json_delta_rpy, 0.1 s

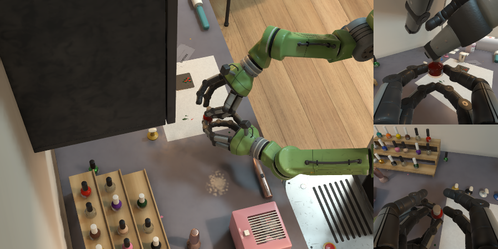R 556 -122 928, 74 18 -65, 24 -97 0, 26, tips 18 -21 147, 18 21 147, -18 21 147, -18 -21 146. L 544 -117 855, 59 -79 -17, -80 -60 0, 22, tips 18 18 146, 18 -19 146, -18 -5 145, -18 5 145. Camera 901 776 2319, -17 -52 -84, -96 27 3

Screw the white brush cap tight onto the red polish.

{"left": {"grip": 0.05}}
